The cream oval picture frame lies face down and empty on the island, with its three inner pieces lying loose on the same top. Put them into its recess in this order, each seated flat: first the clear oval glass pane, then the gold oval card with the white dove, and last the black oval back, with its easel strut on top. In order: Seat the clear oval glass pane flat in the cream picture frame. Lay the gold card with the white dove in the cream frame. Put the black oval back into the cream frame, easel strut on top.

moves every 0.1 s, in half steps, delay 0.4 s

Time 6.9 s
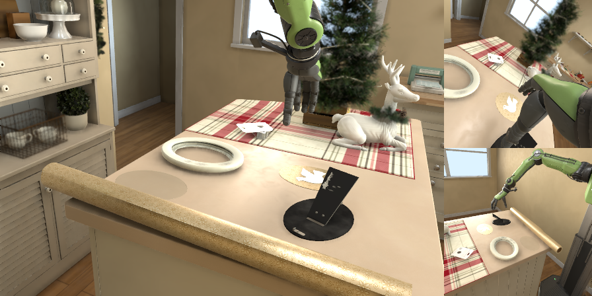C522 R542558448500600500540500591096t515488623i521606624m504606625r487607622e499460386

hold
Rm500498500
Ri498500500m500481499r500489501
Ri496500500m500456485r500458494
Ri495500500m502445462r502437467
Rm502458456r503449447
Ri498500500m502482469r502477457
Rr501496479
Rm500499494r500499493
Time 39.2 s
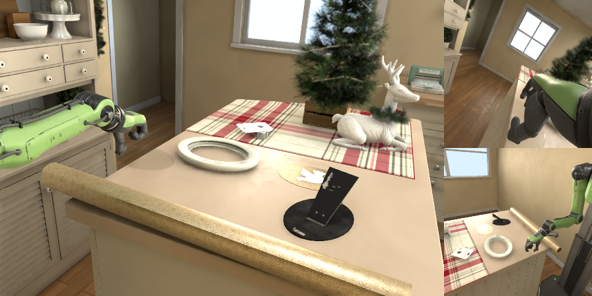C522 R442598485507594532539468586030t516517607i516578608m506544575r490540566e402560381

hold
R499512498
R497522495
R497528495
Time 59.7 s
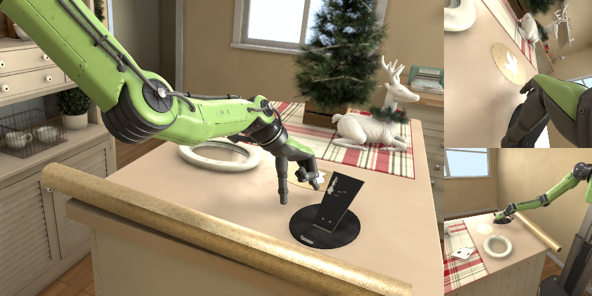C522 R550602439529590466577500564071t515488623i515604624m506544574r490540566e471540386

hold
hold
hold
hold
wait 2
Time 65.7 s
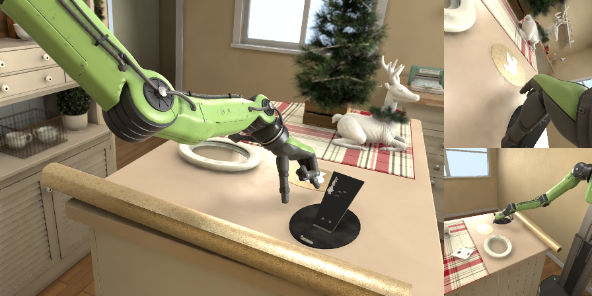C522 R551601441531589466575500567071t515488623i515604624m506544574r490540566e471540387

R540470551492470483500
R536468548491472481500
R538466542491474479500
R537464540491474479500
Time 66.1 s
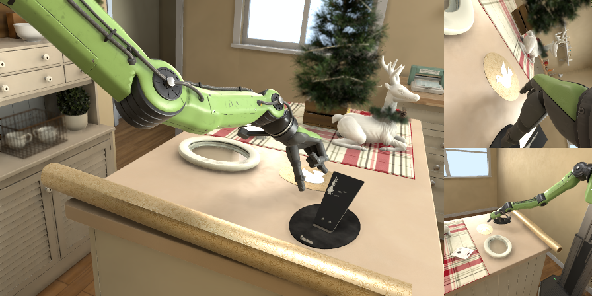C522 R560596450544584470561496579071t515488623i515604624m506544574r490540566e473537394

R536464535490476478500
R534462533488476478500
R534460528488478476500
R532460526488480476500
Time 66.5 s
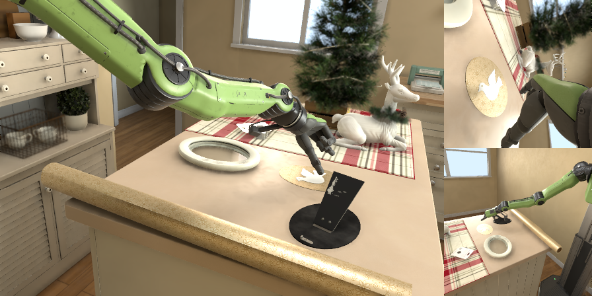C522 R568589460561575475544495590071t515488623i515604624m506544574r490540566e476533404

R525464522490484478500
R518470518490488483500
R510484509495492490500
hold
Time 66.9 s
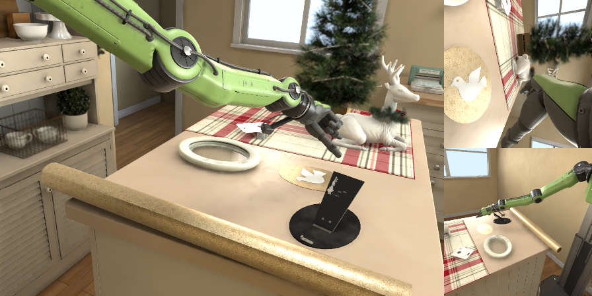C522 R576580467576562480527497596071t515488623i515604624m506544574r490540566e478527412

hold
hold
hold
R500500500500500500500
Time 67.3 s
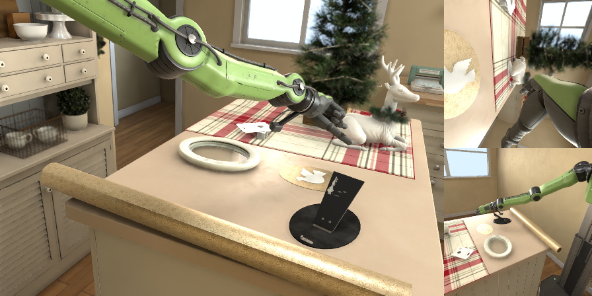C522 R580575470583552483520500598071t515488623i515604624m506544574r490540566e480522416

R501500498
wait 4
R500502500
R500512500e501508502
R499526502e499526502
R499542502e501538504
R499552502e502532513
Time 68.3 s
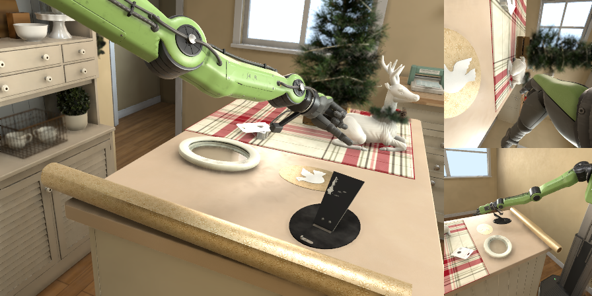C522 R580575470584552483520499598071t515488623i515604624m506544574r490540566e480522416

R500552500e504526516
R500546500e503530511
R500540500e501540502
R499538502e499546498
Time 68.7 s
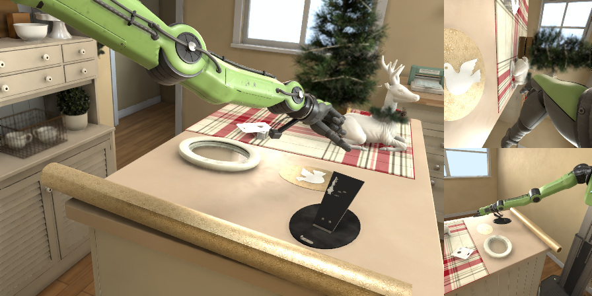C522 R580582470583553483520500598071t515488623i515604624m506544574r490540566e480527418

R500542500e500544500
R500544500e500544500
R500542500e501546498
R500542500e500544500
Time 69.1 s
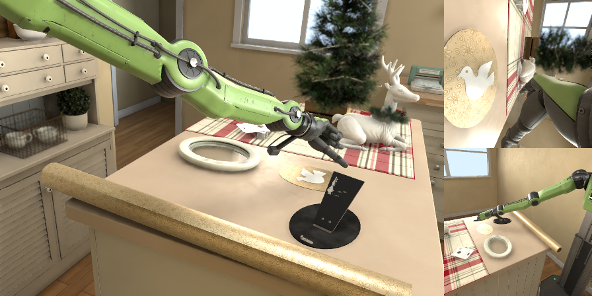C522 R580591470584553484520499598071t515488623i515604624m506544574r490540566e480533419

R500536500e499554489
R500524500e497554482
hold
hold
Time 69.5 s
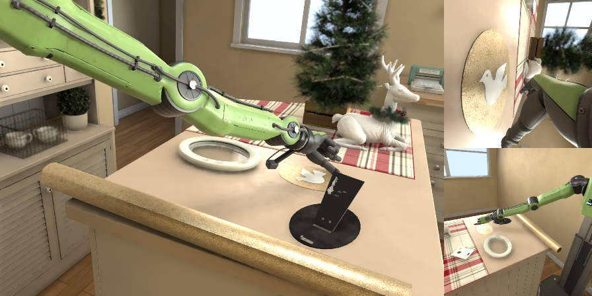C522 R580601470583553484520499598071t515488623i515604624m506544574r490540566e480544419

hold
hold
R498502501
hold
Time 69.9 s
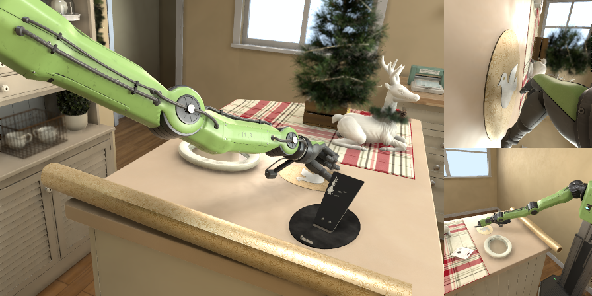C522 R580605470584552483520500598071t515488623i515604624m506544574r490540566e480551416

hold
hold
hold
hold
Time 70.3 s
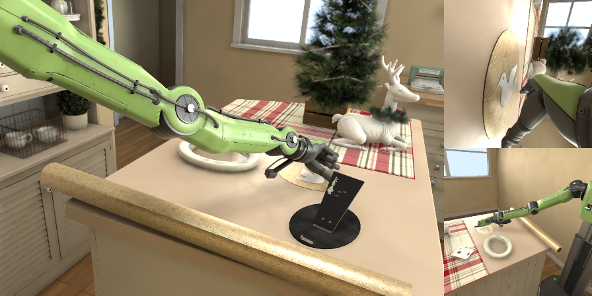C522 R580605470584552483520499598071t515488623i515604624m506544574r490540566e480551416

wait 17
R500502500
R498508501
R498514501501502502500
R496516499501502504500
R493512496501502504500
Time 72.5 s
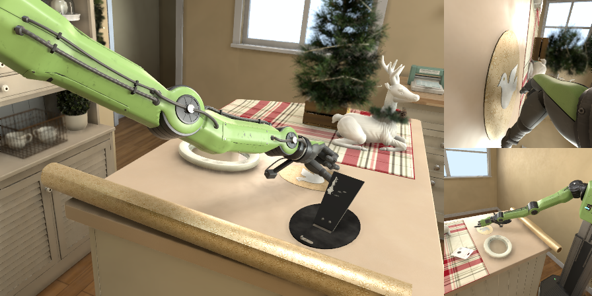C522 R580605470584552483520499598071t515488623i515604624m506544574r490540566e480551416

R488510492t502500500
R479508488t504499500
R470506483499500502500t505499500i501502500
R462506481499498504500t506499500
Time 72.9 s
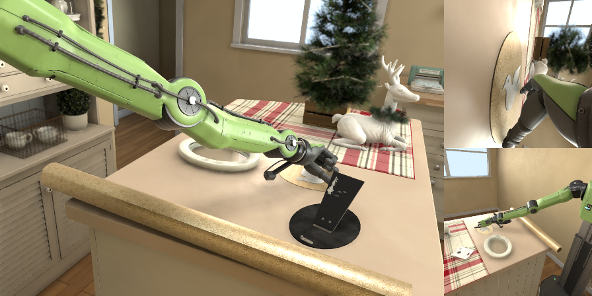C522 R580607470582554483521499598071t512488623i515604624m506544574r490540566e480548419

R455504481t506500500i502500500
R452504480501498504500t506499500
R452504478503500505500t506500500i503499501
R453506476500500506500
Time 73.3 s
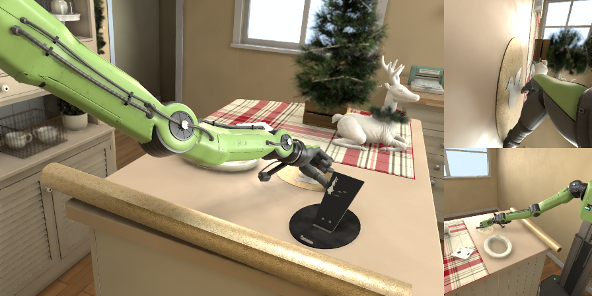C522 R575607468582555483520499598072t512488623i514606623m506544574r490540566e478557410

R453506476500500506500t506500500
R453506476500500506500i502498501
R453506476500500506500t507499500
R453506476502500507500i502497501
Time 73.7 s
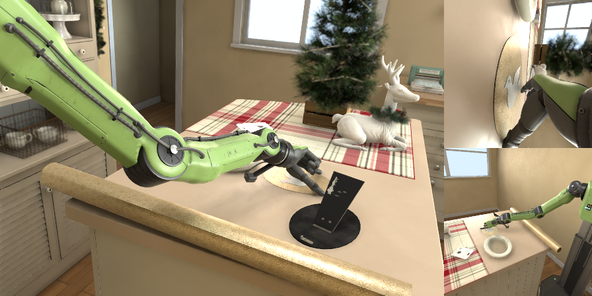C522 R565607463580557484519499598073t514488623i515607623m506544574r490540566e474566394

R453506476502500507500t507500500i501497501
R453506476500500506500
R452508478500502506500t508502500
R452508478502502509500t509503501
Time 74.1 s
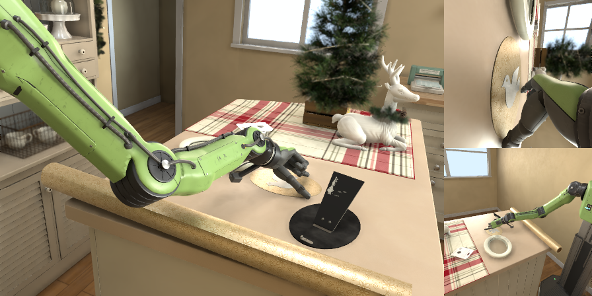C522 R556607459579560485519499598073t514488622i516607623m506544574r490540566e472568386

R452506478t510503501
R452506480502500507500t509502501
R451506482502500509500t507502500
R451506482502502509500t505502500
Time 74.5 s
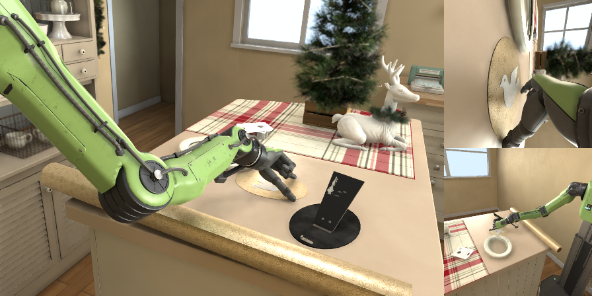C522 R547607455576563485519499598071t514489622i515605624m506544574r490540566e470569376

R451506482502502509500t505502500
R451506484502500509500i502497501
R450506486502500509500t503502500i502496501
R449506488502500509500i503495501
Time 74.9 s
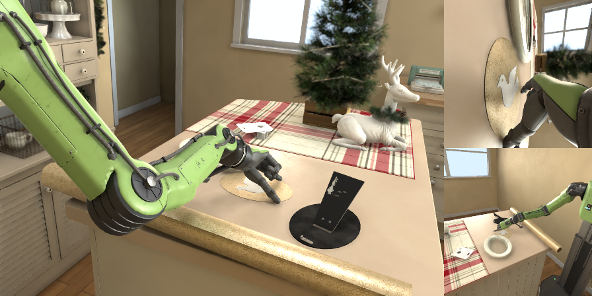C522 R537607452574566486519500598070t513490623i515606623m506544574r490540566e469569369

R449504490502500509500t506501501i503494502
R448504493502500509500t505501501i503493503
R447506495500502508500i503492503
R447506497499502510500t506502500i503492502
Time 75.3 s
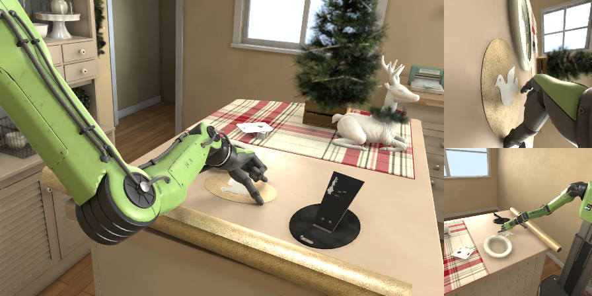C522 R527607449570570487519499598069t513491622i514605623m506544574r490540566e467568363

R446506499500500508500t503502500i503492502
R446508499502500509500t505503501i503492502
R446508499501500511500t503503501
R449508498499500510500t505503501i504492502
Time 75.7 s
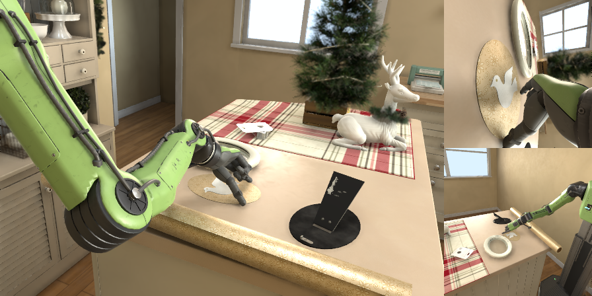C522 R517607448566574488520499598069t514489622i515603624m506544574r490540566e465569359

R454508499500500508500t505502501i504493502
R470508498498500506500t503502500i504493502
Rt500503501
R497502497t501503501
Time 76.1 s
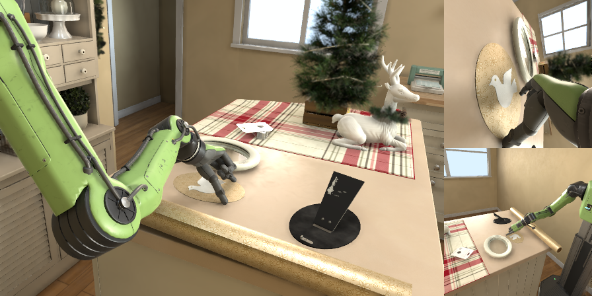C522 R506606448561578489519498598067t514490622i514598625m506544574r490540566e460572358

R501494498498502499500t503502501
R502482499499502498500t502502500
R502472499t502498500
R500478500501502498500t499496500i499506499
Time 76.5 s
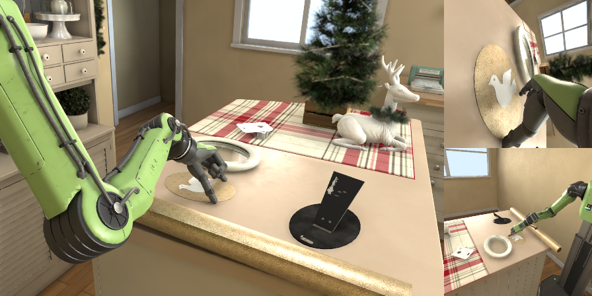C522 R502606448560579489519498598066t514490622i515598626m506544574r490540566e459573358

Ri497512497
Rt498498500i497512497
Rt499500500
hold
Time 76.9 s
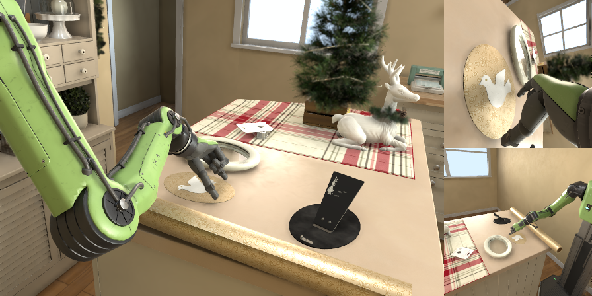C522 R503602448561578488521498598063t517490623i518592627m506544574r490540566e460571358

R500496500i500501500
R506484502503510503500
R510474503507522506500
R511478499507528510500
R507490491507532512500
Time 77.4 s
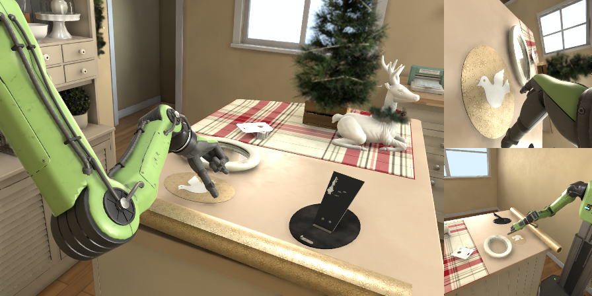C522 R503602448561578488521498598072t515488623i515605624m506544574r490540566e461571358

R504498487506534514500
R502502484506534514500
R504502487506534514500
R504502487506534514500
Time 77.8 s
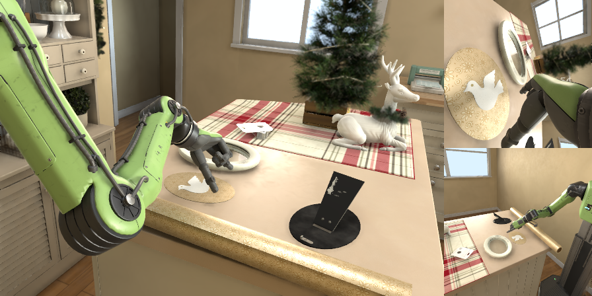C522 R504598448556581484533496594071t515488623i515604624m506544574r490540566e463571361

R501502488507534512500
R501502488507534512500
R501506490507530510500
R500510492505526510500
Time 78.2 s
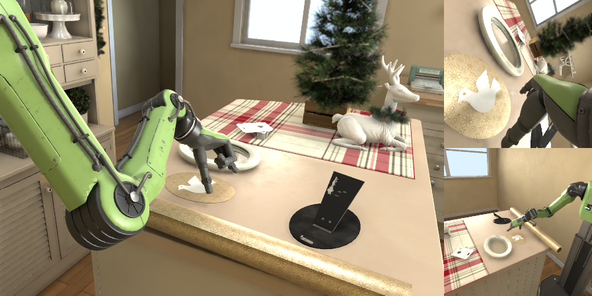C522 R505599445542588476555496583071t515488623i515604624m506544574r490540566e463572364

R497520495504516507500
R496526499505506505500
R496520501
hold
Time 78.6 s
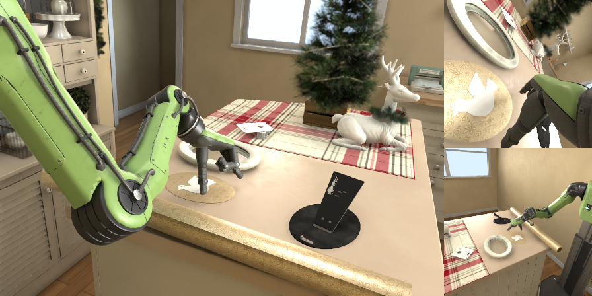C522 R504599443527592473574498568071t515488623i515604624m506544574r490540566e463573368

hold
hold
hold
hold
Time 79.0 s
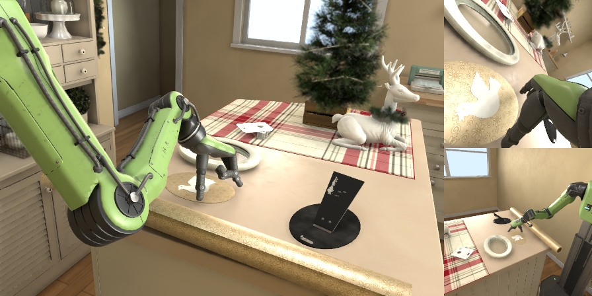C522 R504604442521594474579499562071t515488623i515604624m506544574r490540566e462574368

hold
R500500500
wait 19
R499504498502502501500
R499508498504504501500
R499514498
R498516499501500502500
R490512505503500503500
R482506512505500504500
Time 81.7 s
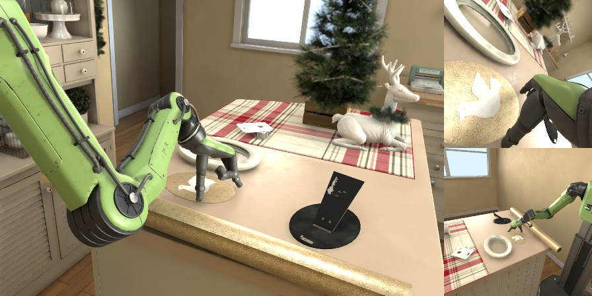C522 R503604442521594474579499562071t515488623i515604624m506544574r490540566e462574368

R473504515509502507500t503500500
R468504518510502507500i501501500
R463504521512502510500t505501501
R460504522512502510500t506501501
